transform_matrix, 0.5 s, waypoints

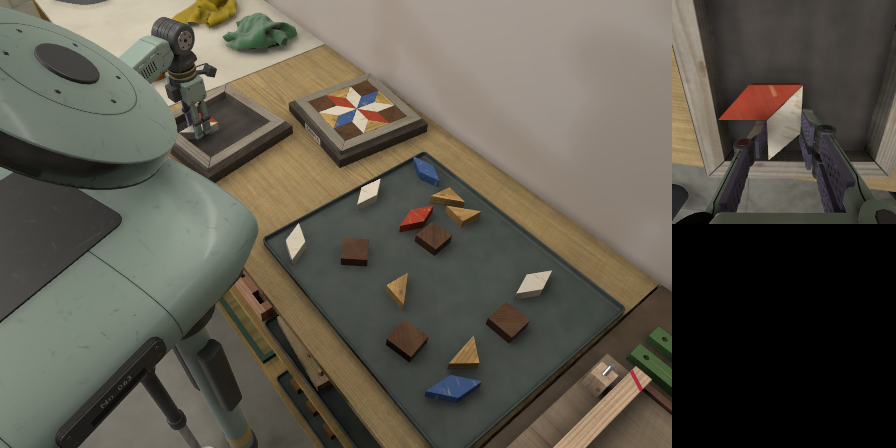R 611 406 50, 0 0 -100, -18 -98 0, 38. Base. Camera -64 -473 882, 54 36 -76, 55 -83 -1
matrix: 0.983 -0.183 0.003 0.611 -0.184 -0.983 0.004 0.406 0.002 -0.004 -1.000 0.050; gripper: 0.038
base: 0.000 0.000 0.000

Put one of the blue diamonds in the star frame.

matrix: 0.983 -0.184 0.003 0.611 -0.184 -0.983 0.005 0.406 0.002 -0.005 -1.000 0.049; gripper: 0.053
